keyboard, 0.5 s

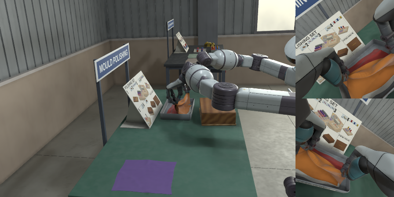R 241 606 1962, 0 100 0, -92 0 40, 0, tips 19 50 154, 30 60 154, 5 60 154. L 140 628 1808, -1 100 0, 91 1 -41, 0, tips 20 -45 151, 31 -55 152, 6 -57 153. Base. Camera 733, -2 31 95, 100 6 0

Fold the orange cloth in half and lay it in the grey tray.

R> d2 L> d14 r15 s8 q1
